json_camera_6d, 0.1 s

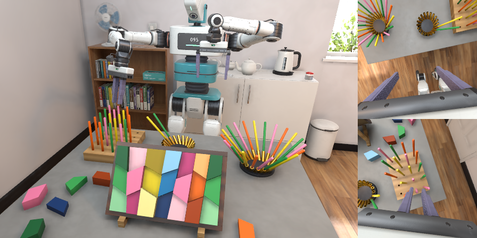R -298 -87 1202, -16 97 19, -82 -23 52, 28. L 165 -217 1246, -1 92 39, -97 -10 21, 128. Base. Camera 598, 1 -92 -39
{"right": {"position": [-0.298, -0.087, 1.202], "rotation": [-0.544, 0.071, -0.836, -0.824, -0.235, 0.516], "gripper": 0.028}, "left": {"position": [0.165, -0.217, 1.246], "rotation": [-0.235, 0.377, -0.896, -0.972, -0.105, 0.211], "gripper": 0.128}, "base": [0.000, 0.000, 0.000]}

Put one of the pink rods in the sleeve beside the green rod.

{"right": {"position": [-0.299, -0.078, 1.206], "rotation": [-0.544, 0.067, -0.836, -0.823, -0.233, 0.518], "gripper": 0.028}, "left": {"position": [0.165, -0.217, 1.245], "rotation": [-0.235, 0.378, -0.896, -0.972, -0.105, 0.210], "gripper": 0.128}, "base": [0.000, 0.000, 0.000]}
